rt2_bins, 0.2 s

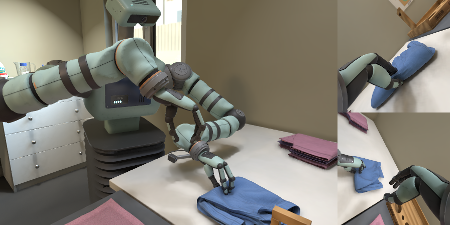R 576 -14 202, 6 7 -100, 64 76 9, 24, tips 13 21 104, 18 58 105, 3 58 105. L 555 129 20, 49 11 -87, -84 -19 -50, 10, tips 13 -25 105, 18 -47 107, 4 -48 106. Base. Camera 960 -251 366, -87 44 -23, 45 89 1

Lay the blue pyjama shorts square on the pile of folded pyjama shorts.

0 128 128 128 128 128 128 178 128 128 128 128 128 128 128 128 128 129 128 128 128 128 128 255 128 130 128 128 126 127 128 131 128 128 128 128
